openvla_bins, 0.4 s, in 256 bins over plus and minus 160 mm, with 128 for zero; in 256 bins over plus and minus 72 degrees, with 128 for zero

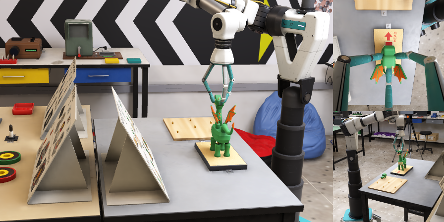R 199 -37 1847, -3 95 30, 94 13 -32, 30, tips 0 -21 198, 19 12 198, -18 11 198. Base. Camera 709, 3 -96 -29

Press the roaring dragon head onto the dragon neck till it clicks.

127 139 131 128 128 128 23 128 128 128 128 128 128 128 128 128 128 128 128
